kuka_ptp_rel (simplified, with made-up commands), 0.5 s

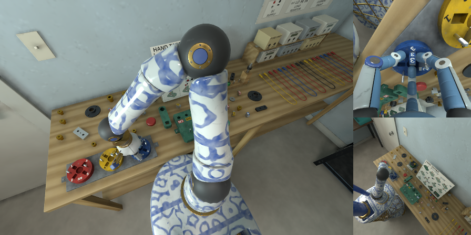R joints 18 27 71 135 -49 48 73, 312 193 49, 11 -9 -99, 96 27 8, 24, tips 0 -23 147, 13 9 148, -20 11 146. Torso joints 521. Base. Head -22 55. Camera 7 124 675, 53 -21 -82, -37 -93 0

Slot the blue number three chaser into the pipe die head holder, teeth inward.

PTP_REL {A1 9.80, A2 -1.52, A3 10.60, A4 -4.64, A5 6.59, A6 6.67, A7 -11.21}
GRIP(41.2)
SET_thumb({thumb_x 0.0, thumb_y -10.2, thumb_z -0.1})
SET_index({index_x 8.6, index_y 7.3, index_z -0.4})
SET_middle({middle_x -7.7, middle_y 4.3, middle_z -0.2})
